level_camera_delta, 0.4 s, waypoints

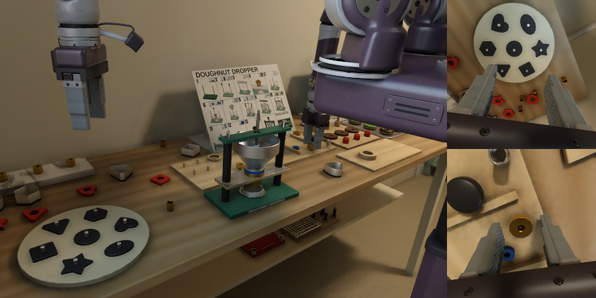R 334 442 1149, 0 100 -1, 41 -1 -91, 47. L -233 189 587, 0 100 0, -6 0 -100, 60. Base. Camera 480, 1 38 92, 100 -3 0

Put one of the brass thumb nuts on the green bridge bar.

R500512500500500500500 L500500500 B500500500
